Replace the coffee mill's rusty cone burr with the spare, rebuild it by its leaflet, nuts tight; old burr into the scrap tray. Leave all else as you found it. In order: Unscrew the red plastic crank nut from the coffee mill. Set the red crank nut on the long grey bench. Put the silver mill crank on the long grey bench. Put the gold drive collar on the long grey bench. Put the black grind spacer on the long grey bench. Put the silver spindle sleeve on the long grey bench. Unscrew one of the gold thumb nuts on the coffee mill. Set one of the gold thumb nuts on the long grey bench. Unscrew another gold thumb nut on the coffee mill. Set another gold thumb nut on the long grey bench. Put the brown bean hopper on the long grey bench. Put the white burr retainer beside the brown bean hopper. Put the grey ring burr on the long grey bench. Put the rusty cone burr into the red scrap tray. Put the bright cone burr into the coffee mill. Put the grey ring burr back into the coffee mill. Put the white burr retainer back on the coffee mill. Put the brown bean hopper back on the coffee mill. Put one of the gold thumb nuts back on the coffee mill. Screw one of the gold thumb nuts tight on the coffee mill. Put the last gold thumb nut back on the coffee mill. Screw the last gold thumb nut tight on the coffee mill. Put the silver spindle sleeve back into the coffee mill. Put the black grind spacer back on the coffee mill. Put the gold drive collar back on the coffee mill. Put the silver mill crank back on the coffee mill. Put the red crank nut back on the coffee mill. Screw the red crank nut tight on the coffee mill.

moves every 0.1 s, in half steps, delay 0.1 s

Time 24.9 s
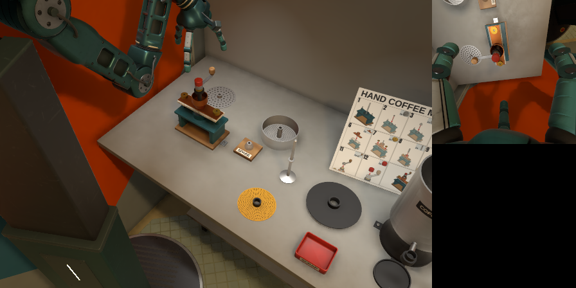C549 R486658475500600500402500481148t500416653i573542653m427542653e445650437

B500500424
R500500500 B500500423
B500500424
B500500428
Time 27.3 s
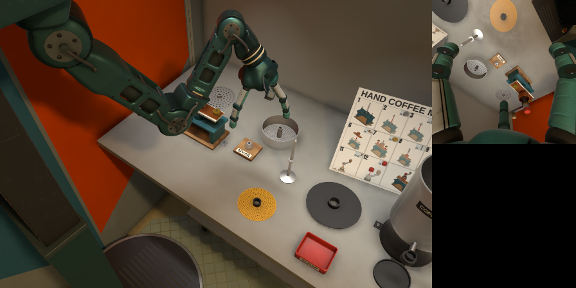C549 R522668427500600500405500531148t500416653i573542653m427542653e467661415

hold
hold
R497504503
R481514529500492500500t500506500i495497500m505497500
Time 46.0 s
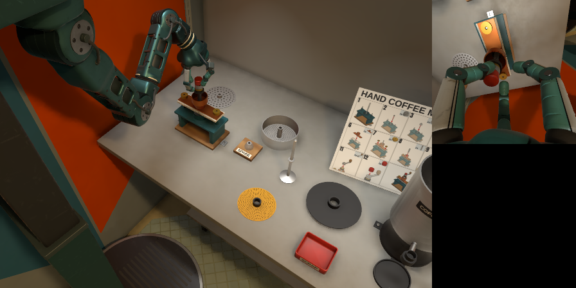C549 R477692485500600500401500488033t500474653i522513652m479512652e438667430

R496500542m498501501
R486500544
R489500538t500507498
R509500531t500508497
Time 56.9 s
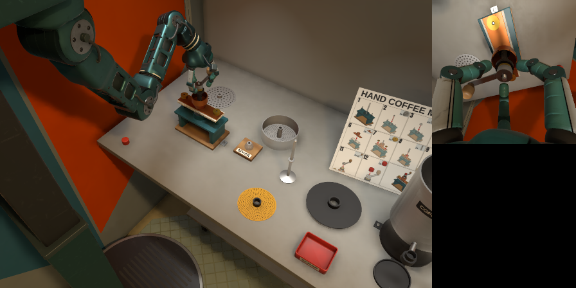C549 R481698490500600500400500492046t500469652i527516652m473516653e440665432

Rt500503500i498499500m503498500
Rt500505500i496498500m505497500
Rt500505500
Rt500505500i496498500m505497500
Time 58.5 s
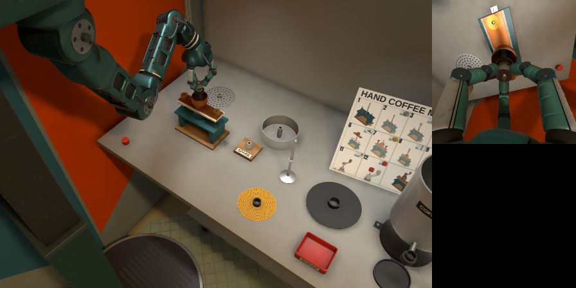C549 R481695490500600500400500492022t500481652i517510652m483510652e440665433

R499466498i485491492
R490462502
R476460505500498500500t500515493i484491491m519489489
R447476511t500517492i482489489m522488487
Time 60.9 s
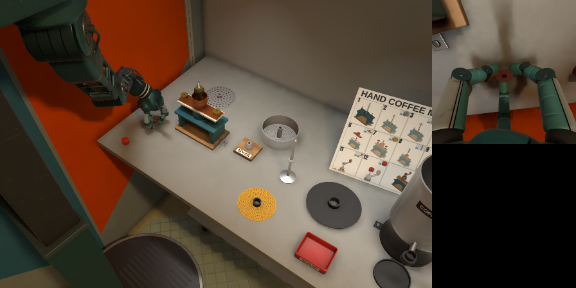C549 R433754500500600500402500482021t500482652i517510652m484509652e421662441

Rm525487484
Rt500514493i483491491m519490489
Rt500505498i494497497m507496497
Rt500499500i501500500m499500500
Rt500499500
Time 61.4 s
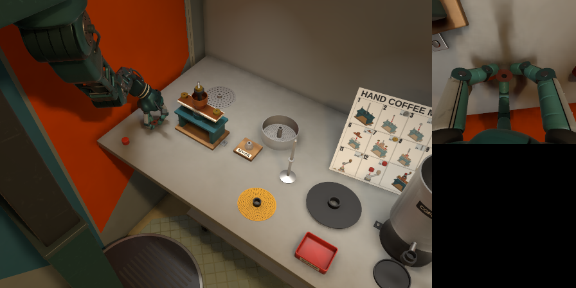C549 R433754500500600500402500482025t500480652i518511652m482510652e421662440

Rt500499500i501501500m499501500
Rt500498500i501501500m498501500
Rt500494500i505503500m495503500
Rt500490500i508505500m490506500
Rm489506500
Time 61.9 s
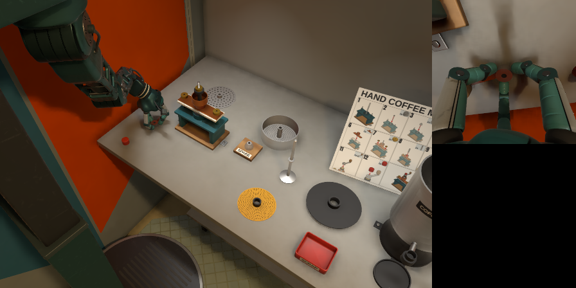C549 R433754500500600500402500482033t500475652i522512652m479512652e421662440

Rm491505500
R501494502m494503500
R503466501m498501500
R506432498m502499500
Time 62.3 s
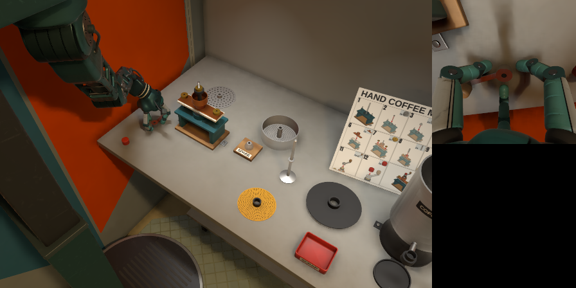C549 R433752500500600500402500482049t500469652i527516652m469518652e421663438

R517412494m504498500
R527404492
R535406491500498500500
R541408491
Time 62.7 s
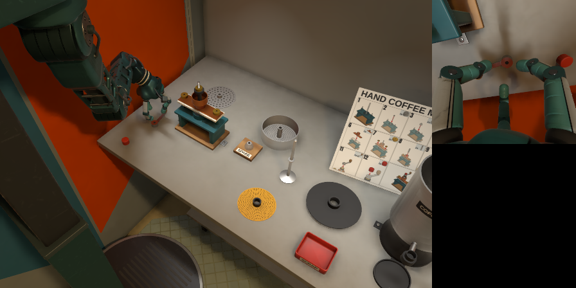C549 R437733499500600500402500482047t500469652i527516652m472516652e423668430

R545410489
R548410491
R547408489
R547408489
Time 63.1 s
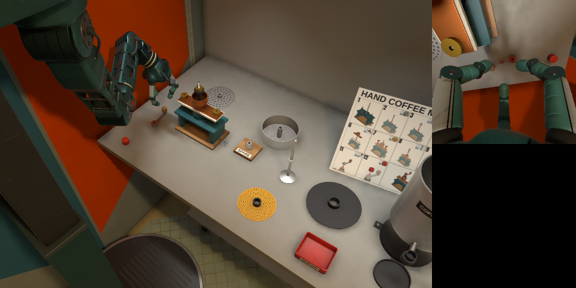C549 R447713497500600501402500481046t500469652i527516652m473516652e427668429

R551412489500498500500
R557418487
R569430485
R579444483
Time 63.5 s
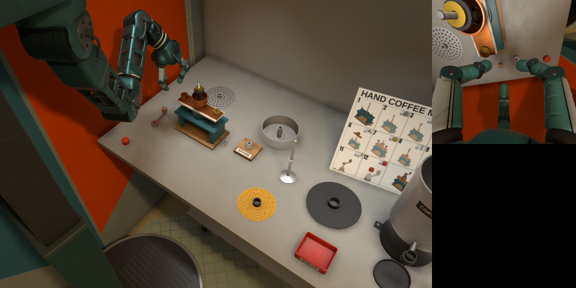C549 R459694494500600501402500480046t500469652i527516652m473516652e432666433

R588464480497498499500
R588488480
R565526484
R533556492
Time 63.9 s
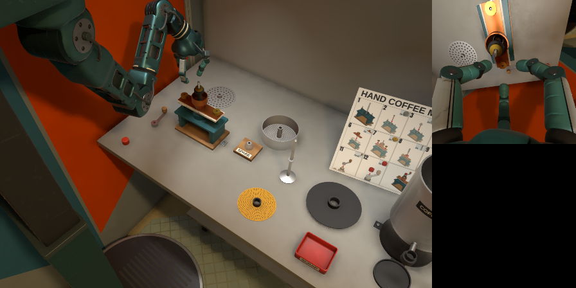C549 R478689491500600500402500479046t500469652i527516652m473516652e440665433

R512560498
R502548499
R498524501
R500508500
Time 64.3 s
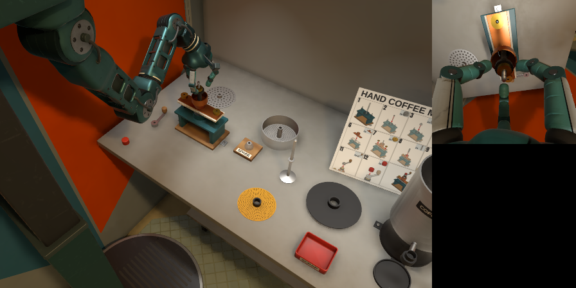C549 R480700490500600499402500479046t500469652i527516652m473516652e439666430

hold
hold
Rt500502500i498499500m502499500
Rt500504500i496498500m504498500
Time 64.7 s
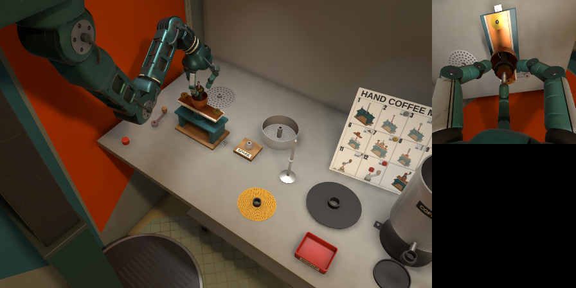C549 R481701490500600500402500479046t500469652i527516652m473516652e439666430

Rt500504500
Rt500504500i496498500m504498500
Rt500504500i496498500m504498500
Rt500504500i496498500m504498500
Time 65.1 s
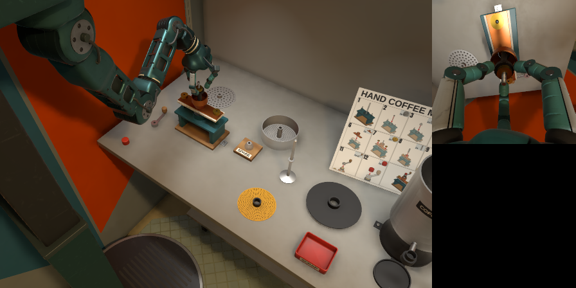C549 R481701490500600500402500479035t500475652i522513652m478513652e439666430

Rt500504500i496498500m504498500
Rt500504500i496498500m504498500
Rt500504500i496498500m504498500
Rt500504500i496498500m504498500
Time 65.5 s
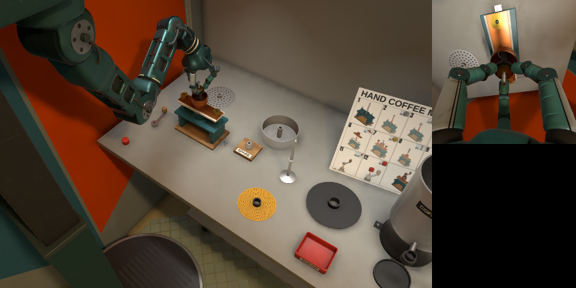C549 R481701490500600500402500479025t500480652i518510652m482510652e439666430

Rt500504500i496498500m504498500
Rt500501499i498499499m502499499
Rt500505497i493496496m507496496
Rt500508496i489493494m511494494
R500498500t500509496i488493494m512493494
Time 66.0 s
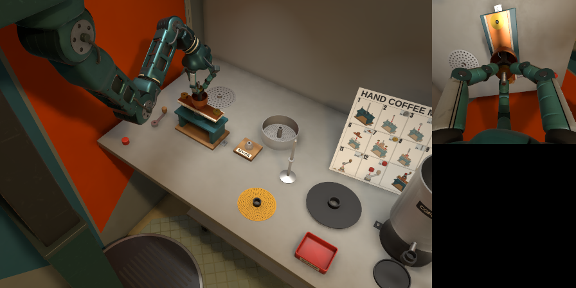C549 R481701490500600500402500479021t500481652i516510652m484509652e439666430

R500486500
R500474500
R500468500m511494494
R500466500
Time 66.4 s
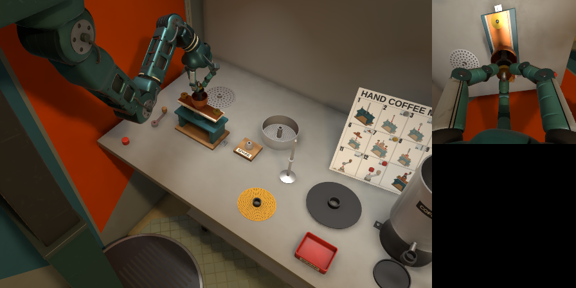C549 R481697490500600500402500479020t500482652i516509652m484509652e439666431

R500464500
R495466498
R475468490500498500500
R452472480500496500500
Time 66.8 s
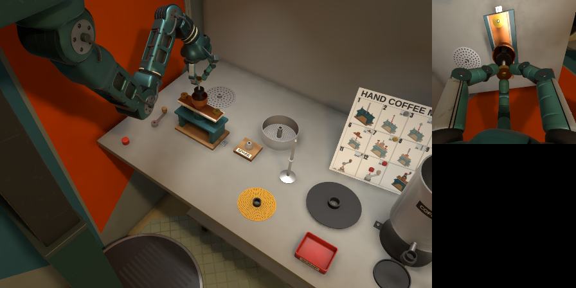C549 R480689489500600500402500479020t500482652i516509652m484509652e439665433

R426492468500494500500
R409516463500494500500
R409538462498492501500
R416554463499492503500
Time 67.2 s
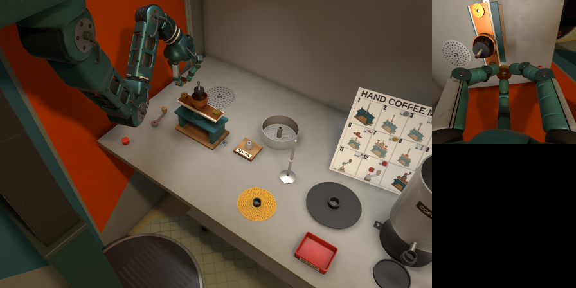C549 R463690482501600501403501475020t500482652i516509652m484509652e431670423

R424570469499492503500
R431578470500492500500
R434582471500494500500
R434582473501494502500
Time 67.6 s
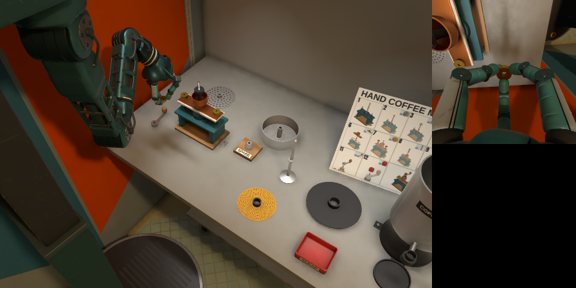C549 R447705475501600500405501469020t500482652i516509652m484509652e425674407

R434582473501492502500
R436584473501492502500
R441586473501494502500
R447588477501494502500
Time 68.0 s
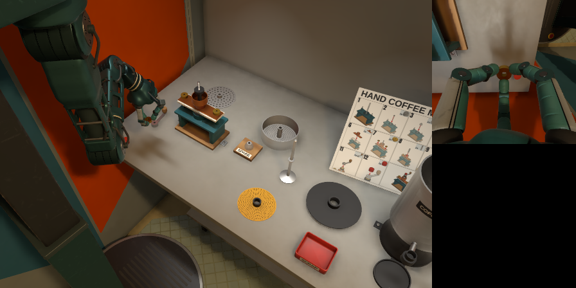C549 R432724469501600500407501464020t500482652i516509652m484509652e424675397

R455592483500494500500
R467592487
R482580492501498502500
R492568496
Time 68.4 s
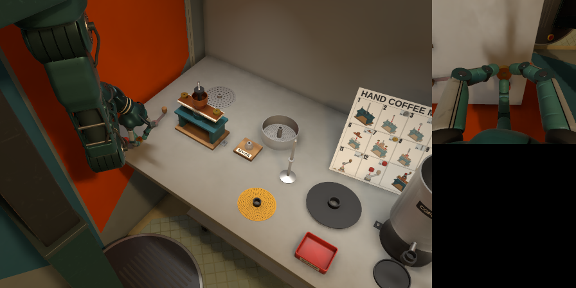C549 R424744465501600500408501461020t500482652i516509652m484509652e424675396

R497550499
R500534500
R500518500
hold
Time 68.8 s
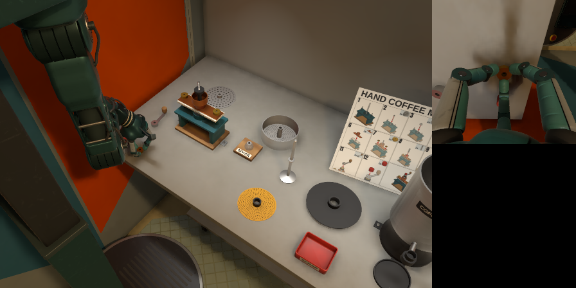C549 R423754465500600500408500460020t500482652i516509652m484509652e424675398

hold
Rt500506498i492494496m508495497
Rt500502499i497498499m503498499
Rt500499500i501500500m499500500
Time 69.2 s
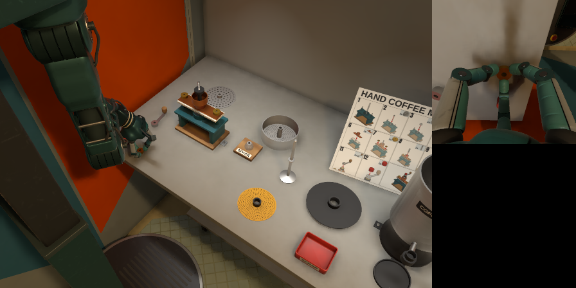C549 R423754465500600500408500460021t500481652i516509652m484509652e424675398

R500502500t500499500i501501500
Rt500498500i502501500m498501500
Rt500497500i502501500m498501500
Rt500493500i506503500m494503500
Rt500486500i513507500m488507500
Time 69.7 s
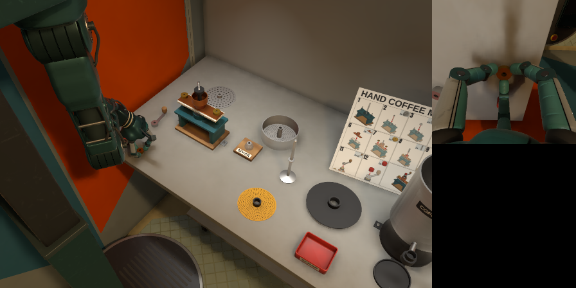C549 R423754465500600501408500460025t500479652i518510651m482510652e424675398

Rt500485501i514508501m486508501
Rt500487501i513507501m487507501
R502496499t500492501i509505501m491505501
R502466499498502501500t500497500i504502501m497502500
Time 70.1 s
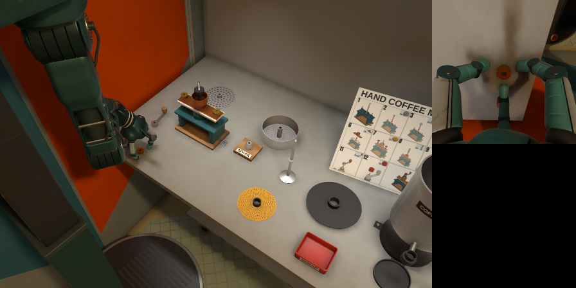C549 R423754465500600501408500460056t500462652i531518652m469518652e424675398

R508432504500504500500t500506499i493496499m508496499
R520414507500506500500t500512498i486492497m514492497
R535410513500506500500t500503500i498499500m502499500
R548412518498506501500t500501500i499499500m501500500
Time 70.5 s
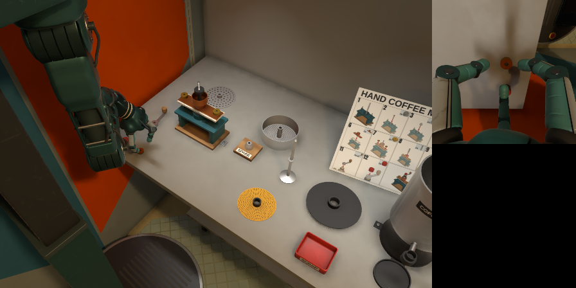C549 R426739466500600501407500463042t500469651i525514651m476514651e425675396

R555416522497506499500t500498501i504502502m496503502
R557418526499506498500t500499501
R557418526499506498500
R558420523499506498500
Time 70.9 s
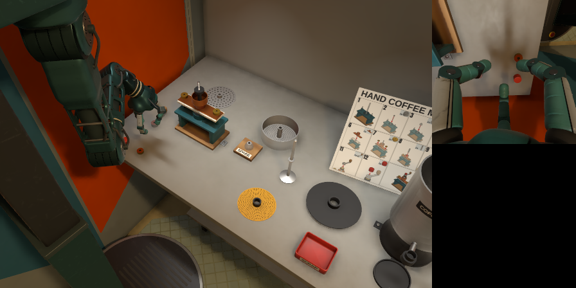C549 R438721472500600500405500468049t500467652i528516653m472516652e424675402

R558420523500506500500
R559420525500504500500
R561422526499504498500
R564426527499506498500
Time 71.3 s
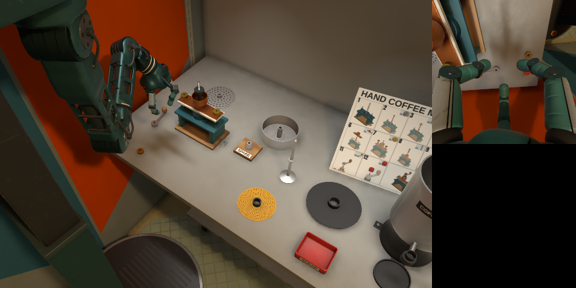C549 R451703477500600500404500471049t500466653i528516653m472516653e427673414

R569434530500508500500
R576446531500506500500
R584460535499506498500
R585484534499506498500
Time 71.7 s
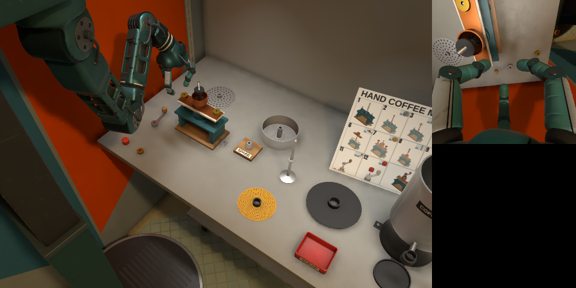C549 R466690484500600500403500476049t500466653i528516653m472516653e435668428

R578510533500504500500
R551542522
R521564509501502497500
R503564501
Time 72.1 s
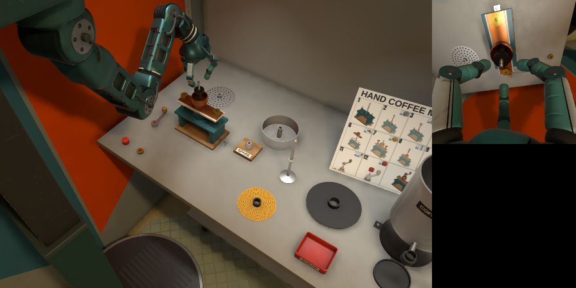C549 R481694490499600499402499479049t500466653i528516653m472516653e440666431

R497550499
R498528501
R498510501
hold
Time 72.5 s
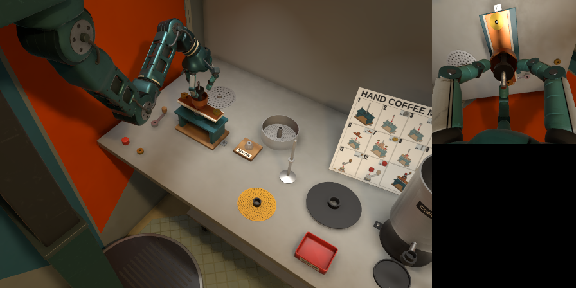C549 R480703490500600500402500479049t500466653i528516653m472516653e439667429

hold
Rt500505500i495497500m505497500
hold
Rt500505500i495497500
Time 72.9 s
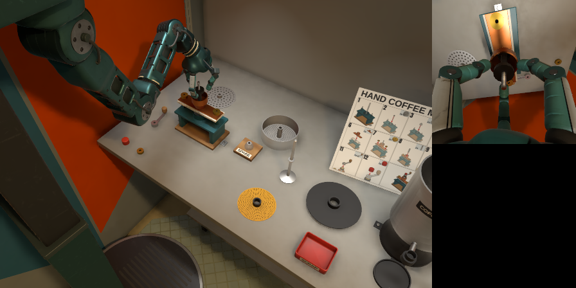C549 R480703490501600500402501479044t500469653i526515653m474515653e438667429

Rt500505500i495497500m505497500
Rt500505500i495497500m505497500
Rt500505500i495497500m505497500
Rt500501500i499499500m501499500
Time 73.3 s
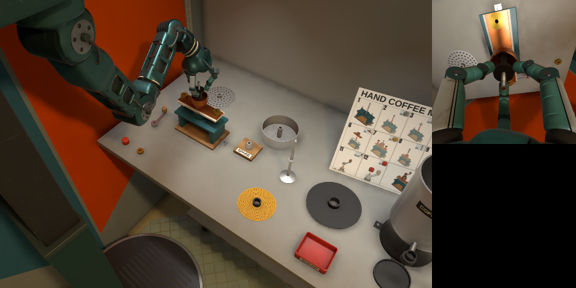C549 R480703490501600500402501479032t500475653i521512653m479512653e438667429

Rt500504498i494497497m505497497
Rt500508497i489494495m510494495
Rt500511495i487492493m513492493
R500494500t500510496m512493494
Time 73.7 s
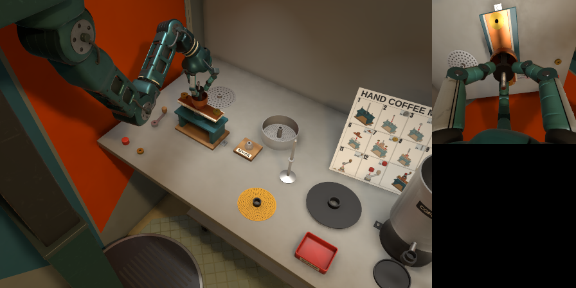C549 R480703490501600500402501479030t500476652i520511652m480511652e438667429

R500480500
R500472500
R500470500
R500470500
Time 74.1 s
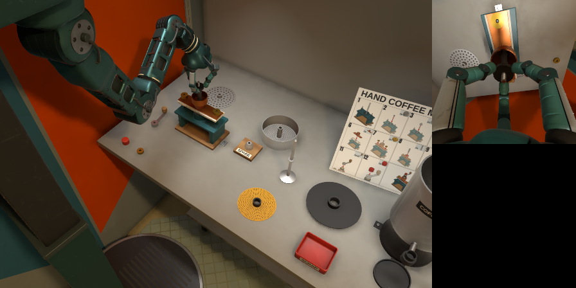C549 R480698490501600500402501479030t500476652i520511652m480511652e439666430

R500470500
R500468500
R499466498
R487468488
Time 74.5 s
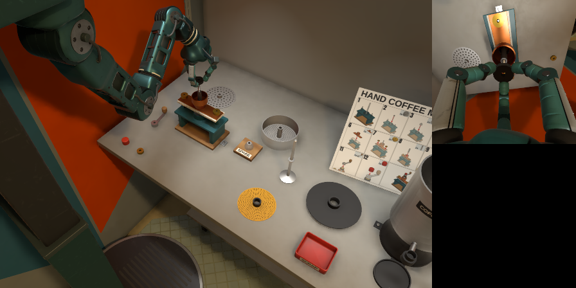C549 R480691490501600500402501479030t500476652i520511652m480511652e440665433

R466472472
R445488456
R431510442
R428532439
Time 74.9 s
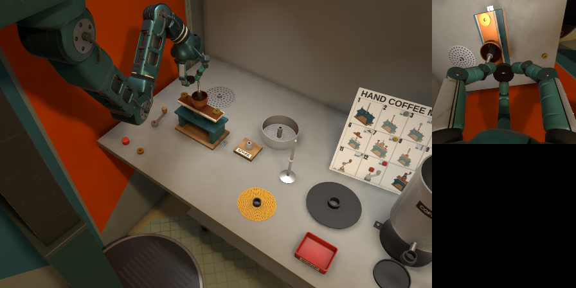C549 R470688481501600501402501479030t500476652i520511652m480511652e435669426

R432550444499500503500
R441564450
R450574457
R454582462
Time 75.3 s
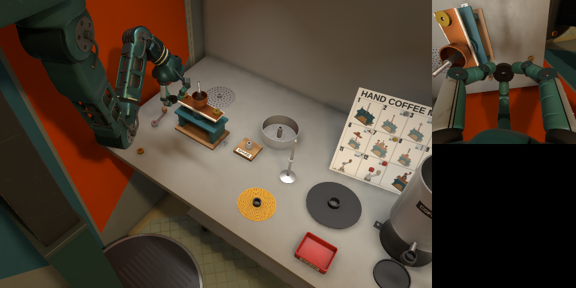C549 R456702470500600500402500479030t500476652i520511652m480511652e427674408

R454584464
R454584464
R454584462
R457586465
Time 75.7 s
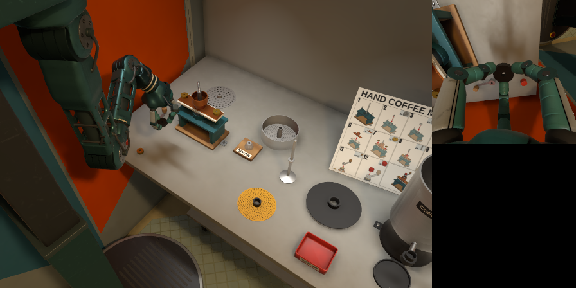C549 R446720461500600500402500479030t500476652i520511652m480511652e424675393

R462590467
R469590473
R478590481
R485582489
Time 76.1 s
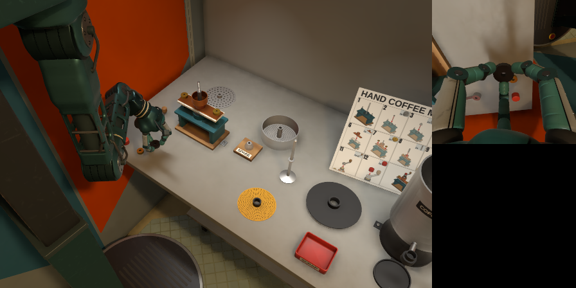C549 R440740455500600500402500479030t500476652i520511652m480511652e425674386

R492568495
R497552499
R500540500
R502524499
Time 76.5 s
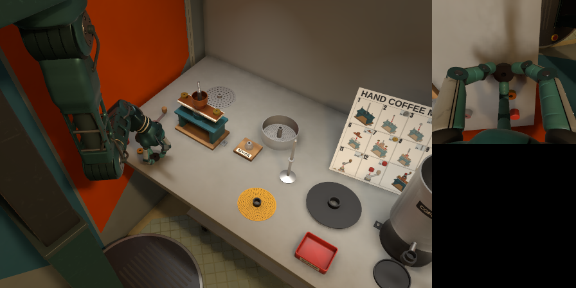C549 R438753455500600500402500479030t500476652i520511652m480511652e425674388

R502510499
hold
hold
Rt500505498i494496498m506496498
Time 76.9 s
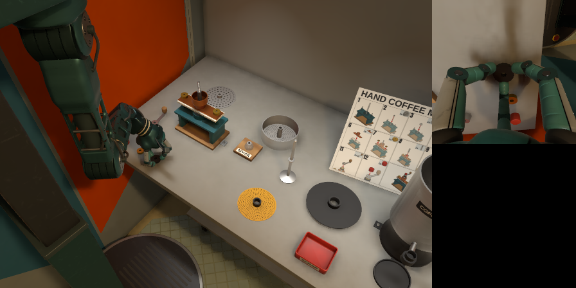C549 R439754455500600500402500479030t500476652i520511652m480512652e425674389

Rt500501500i500500501m501500500
Rt500499500i501500500m499500500
Rt500499500i501501500m499501500
Rt500498500i502501500m498501500
R499502498t500497500i503502500m498501500
Rt500491500i509505500m492504500
Rt500490500i510506500m491505500
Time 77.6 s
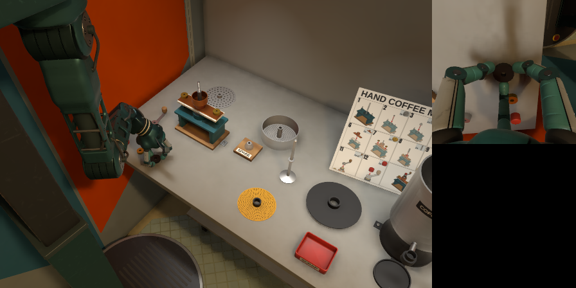C549 R439754455500600500402500479036t500473652i522513652m478513652e425674389

Rt500491500i509505500m491505500
Rt500494500i506504500m494504500
R502482499500498500500t500499500i502501500m498501500
R503448501500494500500t500503500i496498500m504498500
